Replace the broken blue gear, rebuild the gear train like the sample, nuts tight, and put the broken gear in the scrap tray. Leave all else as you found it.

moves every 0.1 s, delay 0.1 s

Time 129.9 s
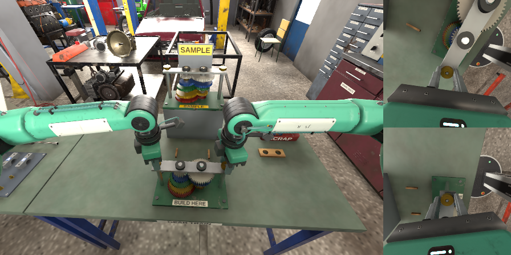C543 R527615322500600500519500402035e620559316 L469615326500600500525500403029e378565313

hold
R500500499500496500500 L500500499500496500500
R500500499500477500500 L500500499500477500500
R500499499500456500500 L500499499500456500500
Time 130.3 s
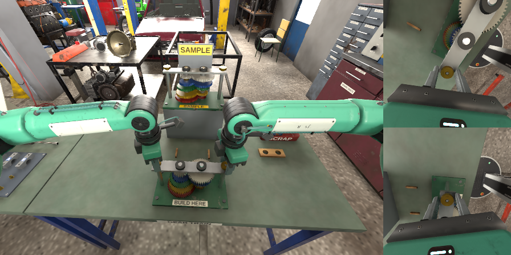C543 R527615322500600499526499403041e620559316 L469615326500600500531500405040e378565313

R500499499500446500500 L500499499500447500500
R500499499501445500500e499500500 L500499499500445500500
R499499499501445500500 L499499499500445500500
R499499498500445500500 L499499499500445500500
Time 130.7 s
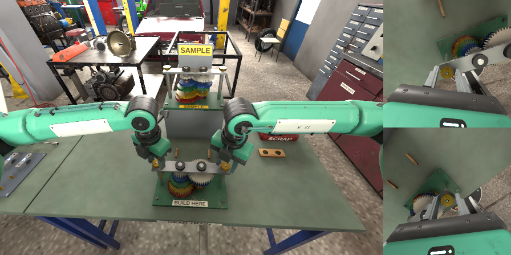C543 R527616322500600500587500451041e620560316 L469615326500600499590500456040e378566313

R500500499500445499500e499500501 L500500499500445500500e500500500
R500499499501444499500 L500499499500444500500
R500499499500445500500 L500499499500445501500
R500500499500445500500 L500500498500445501500
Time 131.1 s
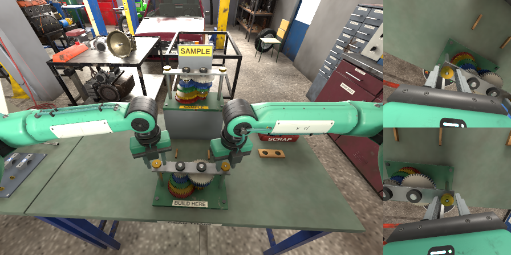C543 R527616322500600500595500532041e620560316 L469616326500600500593500537040e377567312

R500499499500445500500e500499500 L500499499500445500500e499500500
R500499499500445500500 L500499499500445500500
R500499499501445500500 L500499499500445500500
R500499499501445499500 L500499499500444500500
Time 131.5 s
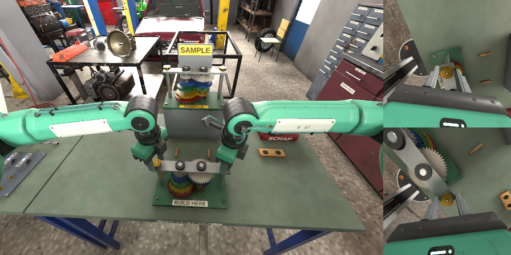C543 R527615322500600500541501591041e620559316 L469615326500600500535500593040e378566313

R500499499500445499500e499500502 L500499499500444500500
R500499499500444500500 L500499499500445500500
R500499499500445500500 L500500499500445500500e499499500
R500500498500445499500e499500502 L500500498500445500500
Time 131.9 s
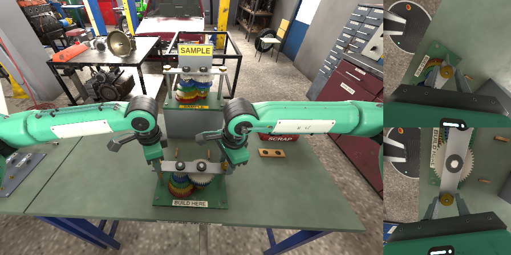C543 R527615322500600500459500591041e620560316 L469615326500600500454500589040e378567312

R500499499500445499500 L500499499500445500500
R500499499500445500500 L500499499500445500500
R500499499500445500500e501500500 L500499499500445500500
R500500499500445499500 L500499499500445500500
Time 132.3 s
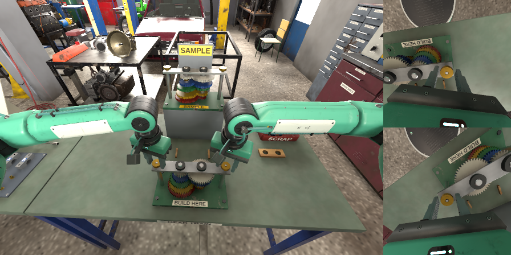C543 R527616322500600500405500531041e620560316 L469615326500600500403500526040e378567313

R500499499500444499500 L500499499500445500500
R500499499500444500500 L500500499500445500500e499502500
R500499499500445500500e500499501 L500499499500445500500
R500499499501445499500 L500499499500445500500
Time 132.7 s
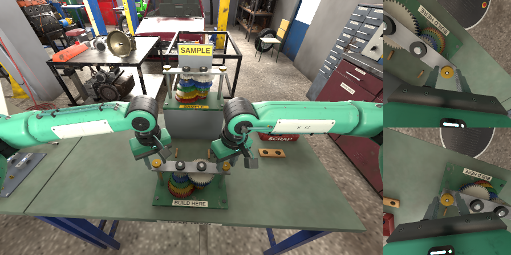C543 R527615322500600499413499450041e620560316 L469615326500600500416499446040e378568313

R499499499501445499500 L500499499501445500500
R499500498500449500500 L500500499501448500500
R500499499500468500500 L500499499500467500500
R501499499500489500500
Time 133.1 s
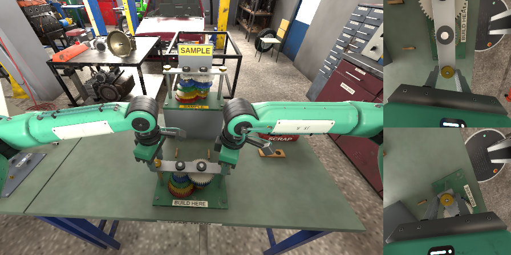C543 R527616322500600500472500404041e620561316 L469615326500600500478500403040e378569313

hold
R500500499500500500460 L500499498500500500460
hold
hold
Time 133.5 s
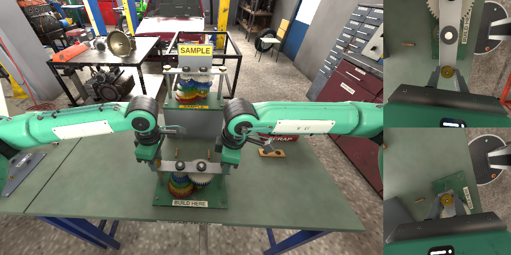C543 R527616322500600500476499403029e620561316 L469615326500600499482499402029e378569313

hold
R500499499500504500500e499497501 L500500499500504500500
R500499499500523500500e499496501 L500500499500524500500e498497500
R500499499500544500500 L500500499500544500500
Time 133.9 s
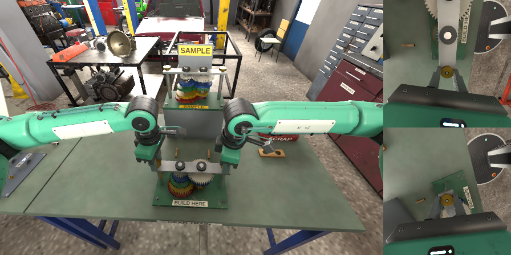C543 R527616322500600500470500405029e620560316 L469615326500600499475499403029e378569313

R500499499500554500500 L500500499500553500500
R500499499500555500500 L500500499500555499500
R500499499500555501500e500499500 L500500499500556499500e498498499
R500499499500555501500 L500500499500556500500
